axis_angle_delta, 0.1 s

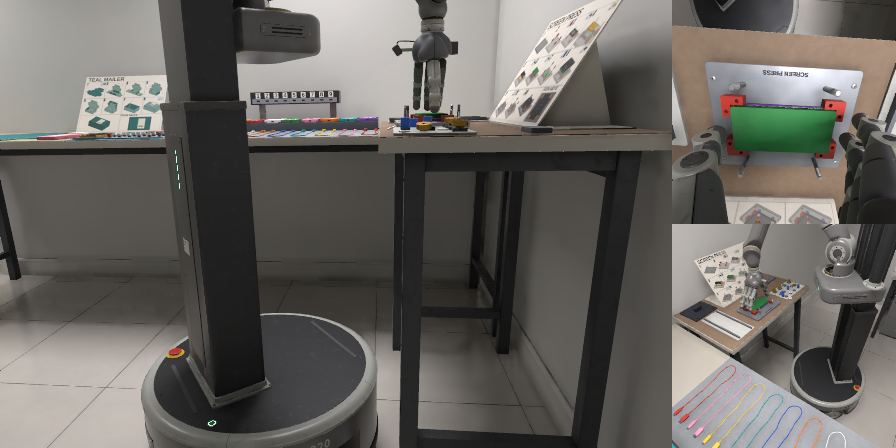R 489 -82 907, 2 0 -100, 61 79 1, 152, tips 0 -90 176, 30 97 175, 0 87 178, -30 103 173. Base. Camera -380 -998 909, 51 82 -26, 85 -53 -2

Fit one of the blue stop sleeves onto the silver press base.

position: 0.0 -0.1 1.0; rotation: 0.22 0.88 -0.42 0.1; thumb: 0.0 -0.1 0.0; index: 0.0 1.7 -1.0; middle: 0.0 0.2 0.0; ring: 0.0 1.5 -1.0
base: 0.0 0.0 0.0
